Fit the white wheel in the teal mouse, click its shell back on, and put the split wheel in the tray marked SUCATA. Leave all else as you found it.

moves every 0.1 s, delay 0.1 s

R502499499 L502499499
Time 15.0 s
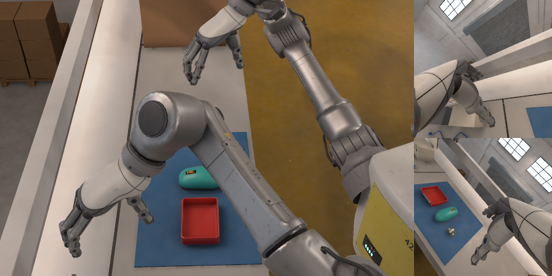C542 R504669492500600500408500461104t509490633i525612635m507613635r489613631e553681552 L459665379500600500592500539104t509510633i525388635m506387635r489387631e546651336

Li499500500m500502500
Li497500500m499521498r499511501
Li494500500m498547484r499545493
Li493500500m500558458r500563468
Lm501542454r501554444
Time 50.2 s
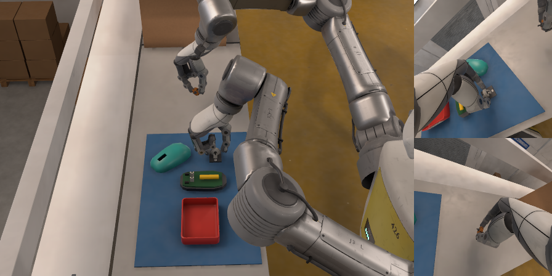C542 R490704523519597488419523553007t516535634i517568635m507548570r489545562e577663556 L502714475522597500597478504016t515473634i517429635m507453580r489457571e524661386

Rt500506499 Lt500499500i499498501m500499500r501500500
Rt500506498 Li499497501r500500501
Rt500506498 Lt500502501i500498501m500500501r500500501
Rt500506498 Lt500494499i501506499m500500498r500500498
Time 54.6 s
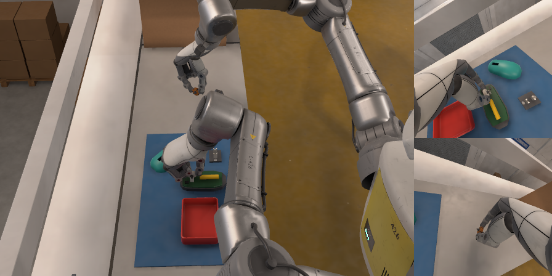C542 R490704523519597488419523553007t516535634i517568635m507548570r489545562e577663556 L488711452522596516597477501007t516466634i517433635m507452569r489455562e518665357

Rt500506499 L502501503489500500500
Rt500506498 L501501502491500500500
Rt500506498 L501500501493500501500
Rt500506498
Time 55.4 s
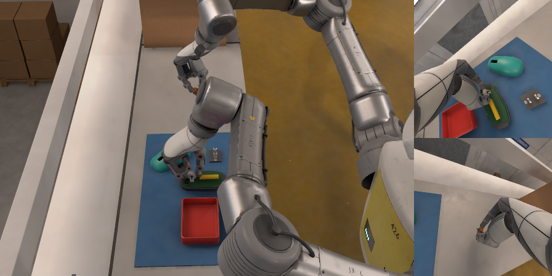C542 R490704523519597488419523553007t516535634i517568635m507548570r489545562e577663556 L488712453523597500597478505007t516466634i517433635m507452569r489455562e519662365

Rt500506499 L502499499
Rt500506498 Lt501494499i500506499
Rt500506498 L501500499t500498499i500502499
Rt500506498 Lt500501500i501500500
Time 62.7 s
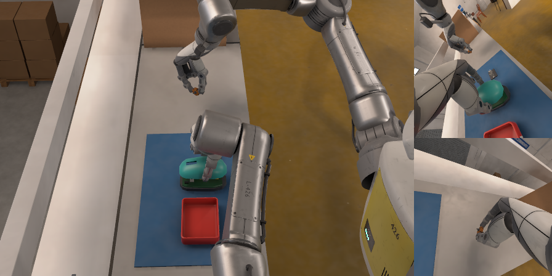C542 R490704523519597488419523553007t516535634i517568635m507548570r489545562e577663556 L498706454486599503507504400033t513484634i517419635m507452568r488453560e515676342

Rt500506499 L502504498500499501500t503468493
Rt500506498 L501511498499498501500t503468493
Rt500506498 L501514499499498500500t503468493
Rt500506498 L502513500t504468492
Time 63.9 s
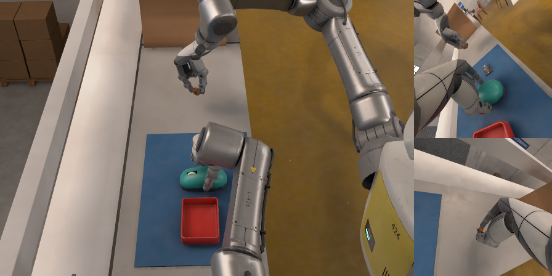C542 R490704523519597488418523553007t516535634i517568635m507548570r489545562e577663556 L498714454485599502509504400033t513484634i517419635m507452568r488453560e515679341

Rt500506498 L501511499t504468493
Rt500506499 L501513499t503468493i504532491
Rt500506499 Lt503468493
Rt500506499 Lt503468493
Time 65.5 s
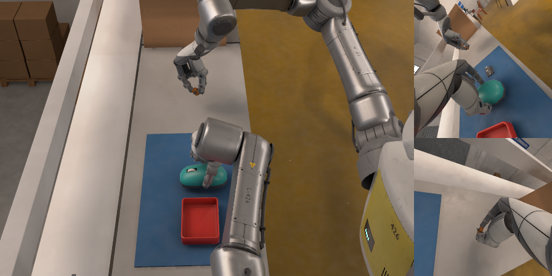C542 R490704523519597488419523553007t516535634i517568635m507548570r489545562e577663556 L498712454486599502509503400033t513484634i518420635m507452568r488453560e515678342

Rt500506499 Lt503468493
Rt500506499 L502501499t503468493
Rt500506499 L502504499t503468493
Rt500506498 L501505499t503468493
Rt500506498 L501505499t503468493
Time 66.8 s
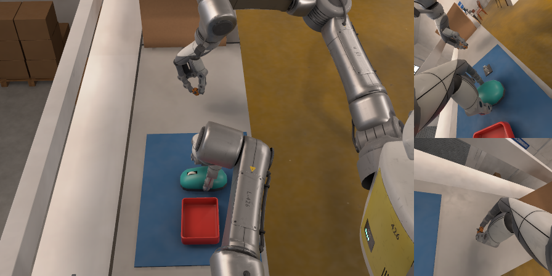C542 R490704523519597488419523553007t516535634i517568635m507548570r489545562e577663556 L498714454485599502509503400035t513486634i517419636m507452568r488453560e515680342

Rt500506498 Li501499500
Rt500506498 Lt500500499
Rt500506499 Lt500501500i500498500
Rt500506499 Lt499504500i500496500
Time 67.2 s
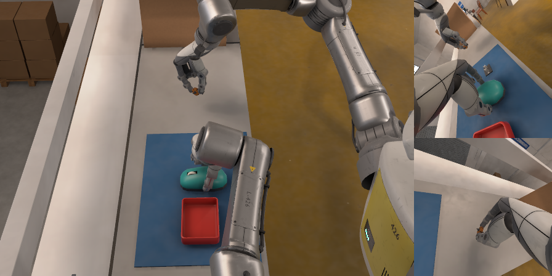C542 R490704523519597488419523553007t516535634i517568635m507548570r489545562e577663556 L498714454486599502509503400038t512488634i518416636m507452568r488453560e515680342

Rt500506499
R502494494499498500500t500506498 L501491499t500501500m500501503r500501503
R502489486498495501500t500506498 L501481498t501498500i499499500m500501506r501503506
R503490474497491503500t500506498 L503473492t500496500i498499500m500500506r501503507
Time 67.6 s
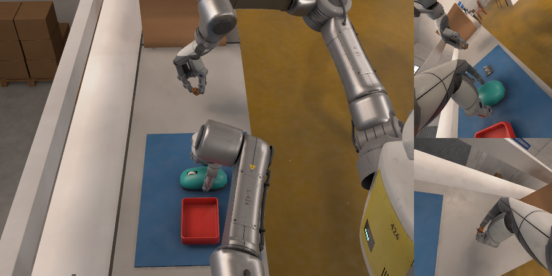C542 R490702520519597487417523550007t516535634i517568635m507548570r489545562e577663556 L497710454486599502509503400040t512489634i518413636m507453571r489454563e515678342

R503495463496487504500t500506498 L505471483m500500507r501502507
R503498456494485504500t500506499 L507476469m500500506r500501505
R503499452493484504500t500506499e493499497 L509484457e512493463
R504500452493483504500t500506499 L510489450m500500503r500500502
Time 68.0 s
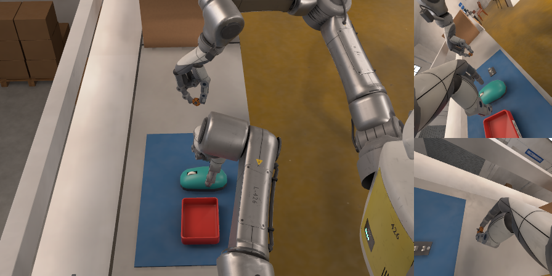C542 R491701503517597484407521530007t516535634i517568635m507548570r489545562e576661554 L500701442485599502509503400038t513487634i516413636m507453579r489457570e519673331

R504500452493483505500t500506498 L511490449
R503499453493484505500t500506498 L511491450
R503499453493484505500t500506498 L510491450
R503499452493483505500t500506498 L510492451
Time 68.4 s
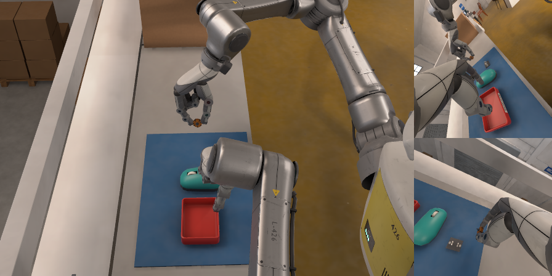C542 R492701483515597480401516505007t516535634i517568635m507548570r489545562e573659552 L504697421485599502509504400038t513486634i516413636m507453580r490457571e527674312

R503499453493483504500t500506499 L510492454
R503500453493483504500t500506499e484497491 L508494462e521500471
R503500453492483505500t500506499e483499491 L506495472
R503500453492483505500t500506498e482498489 L504497484
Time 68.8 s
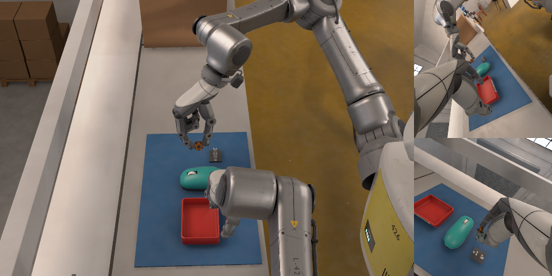C542 R493701460515595474403509475007t516535634i517568635m507548570r489545562e567657547 L508694405485599502509504400038t513486634i516413636m507453580r490457571e536674299

R503500453493484505500t500506498e480497487
R503500453493484505500t500506498
R503500453492483504500t500506498
R503501453492484504500t500506498
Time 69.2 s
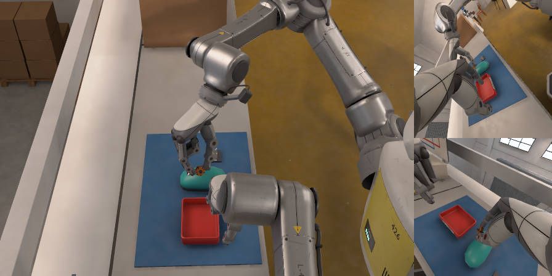C542 R494701442516594470411501455007t516535634i517568635m507548570r489545562e558655541 L508694404485599502509503400038t513486634i516413636m507453580r490457571e537674298

R502502456493485504500t500506499
R502506465495489503500t500506499
R502511477497495502500t500506499
R502509488498498501500t500506498
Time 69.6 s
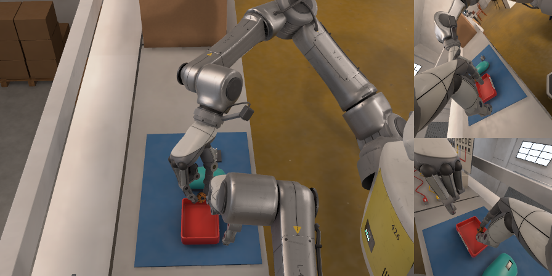C542 R495704428517593467419494441007t516535634i517568635m507548570r489545562e550656534 L508694404486599502509503400038t513486634i516413636m507453580r490457571e537674298

R501503495t500506498
Rt500506498
R501500500t500506498
Rt500506499
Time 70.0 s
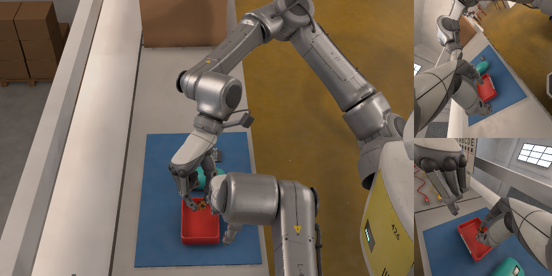C542 R495705426517592466420493441007t516535634i517568635m507548570r489545562e549656534 L508694404486599502509503400038t513486634i516413636m507453580r490457571e537674298

Rt500506499
Rt500506499
Rt500506498
Rt500506498
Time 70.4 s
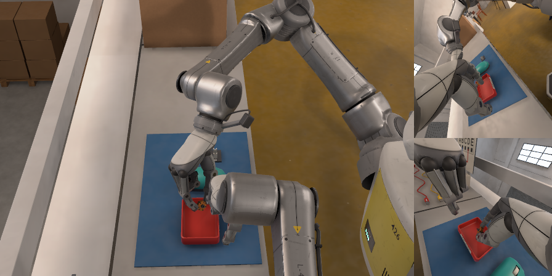C542 R495705426517592466420493441007t516535634i517568635m507548570r489545562e549656534 L508694404486599502509503400038t513486634i516413636m507453580r490457571e537674298

Rt500506498
Rt500506498
Rt500506498
Rt500506499
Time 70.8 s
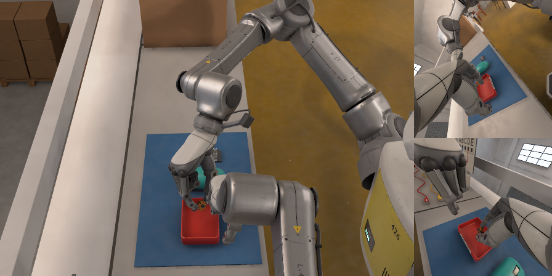C542 R495705426517592466420493441007t516535634i517568635m507548570r489545562e549656534 L508694404486599502509503400038t513486634i516413636m507453580r490457571e537674298

Rt500506499
R501502500t500506499
R501507500t500506498
R501512500500500501500t500506498
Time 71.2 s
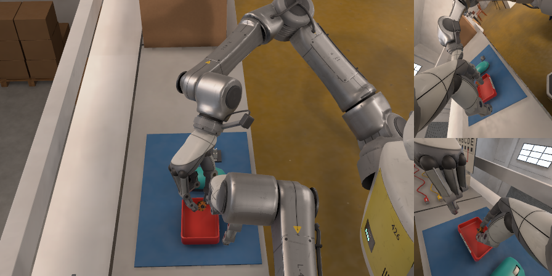C542 R494707427517592466420493441007t516535634i517568635m507548570r489545562e549657534 L508694404486599502509503400038t513486634i516413636m507453580r490457571e537674298

R502515500t500506498
R501515500t500506498
R501513500t500506499
R502510500t500506499
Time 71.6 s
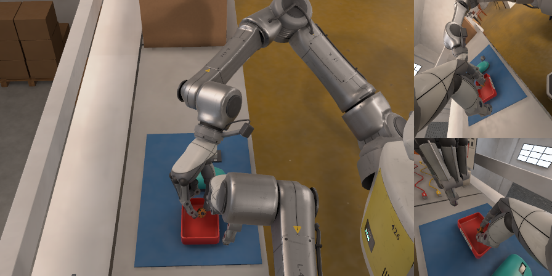C542 R494714427517593466420493441007t516535634i517568635m507548570r489545562e548658534 L508694404486599502509503400038t513486634i516413636m507453580r490457571e537674298

R502505500t500506499
Rt500506498
Rt500506498
Rt500506498
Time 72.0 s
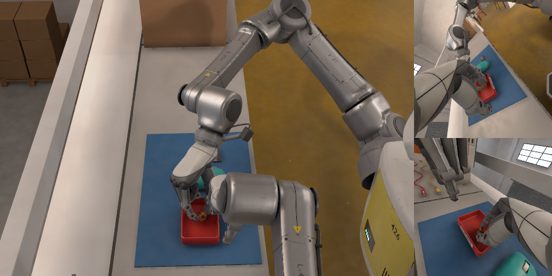C542 R495715427517593466420493441007t516535634i517568635m507548570r489545562e548658534 L508694404486599502509503400038t513486634i516413636m507453580r490457571e537674298

Rt500504499i500497499
Rt500501500i500499500
Rt500499500i500501500
hold
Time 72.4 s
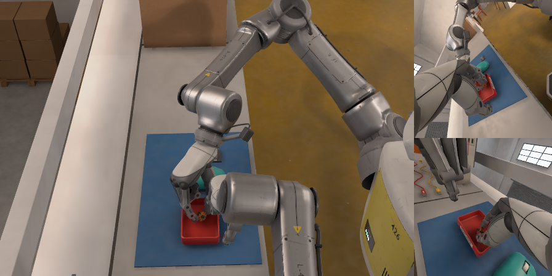C542 R495715427517593466420493441008t516534634i517569635m507548570r489545562e548658534 L508694404486599502509503400038t513486634i516413636m507453580r490457571e537674298

Rt500499500i500501500
Rt500499500i500501500
Rt500498500i500502500
Rm500500501
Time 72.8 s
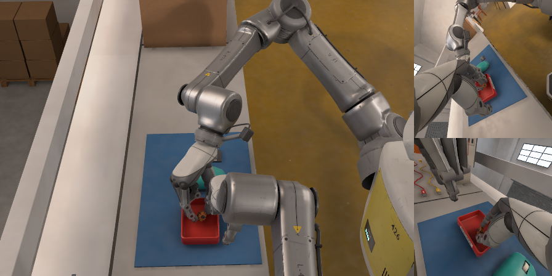C542 R495715427517593466420493441010t516533634i517570635m507548570r489545562e548658534 L508694404486599502509503400038t513486634i516413636m507453580r490457571e537674298

Rt500497500m500501503r500499504
Rm500501505r500499506
R501495500r500499506
R501486501m500498505r500499505
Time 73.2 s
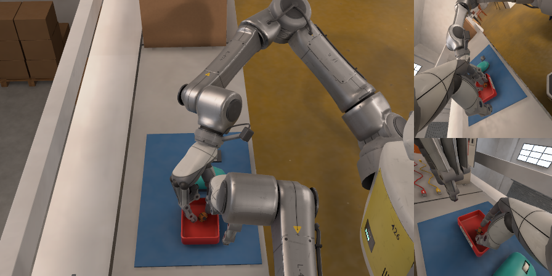C542 R494714427517593466420493441014t515530634i517572635m507549574r490544568e548658534 L508694404486599502509503400038t513486634i516413636m507453580r490457571e537674298

R501475503i499500500m500498505e503501503
R502466508
R501461514r500500501
R501458521m499500502
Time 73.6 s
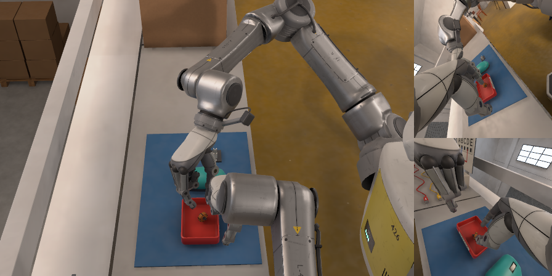C542 R494701430516593466420493441013t515530634i516572635m507547579r490543571e552657537 L508694404486599502509503400038t513486634i516413636m507453580r490457571e537674298

R502460524
R502469520
R501480513 L501500500
R500490505
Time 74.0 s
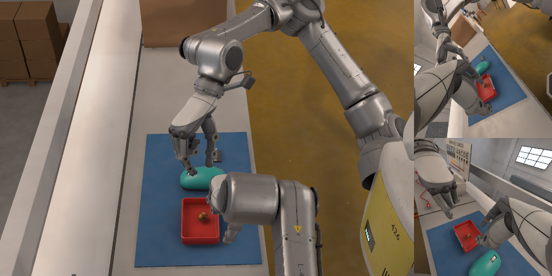C542 R494688439516592466420492441013t515530634i516572635m506546580r490543571e557657541 L508694404486599502509503400038t513486634i516413636m507453580r490457571e537674299

R501496501
hold
hold
hold
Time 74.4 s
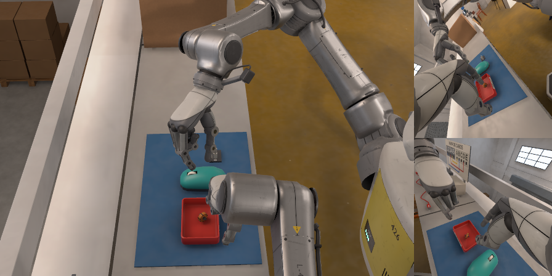C542 R495687439517593466420493441013t515530634i516572635m506546580r490543571e557657541 L508694404486599502509503400038t513486634i516413636m507453580r490457571e537674299

hold
R501499499
hold
hold
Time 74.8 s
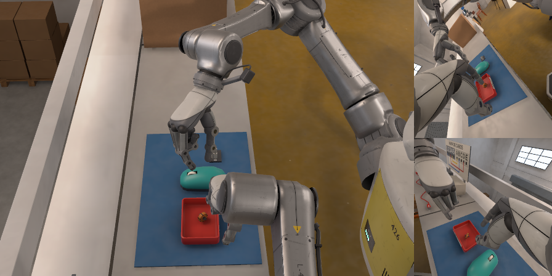C542 R494687439517593466420493441013t515530634i516572635m506546580r490543571e557657541 L508694404486599502509503400038t513486634i516413636m507453580r490457571e537674299

hold
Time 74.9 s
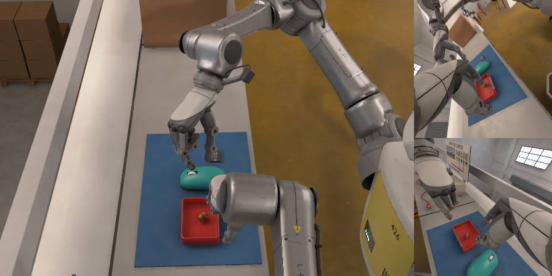C542 R494687439517593466420493441013t515530634i516572635m506546580r490543571e557657541 L508694404486599502509503400038t513486634i516413636m507453580r490457571e537674299

hold
hold
hold
hold
hold
hold
hold
Ri501500500
hold
hold
Ri499500500
hold
hold
hold
Ri500499500
done
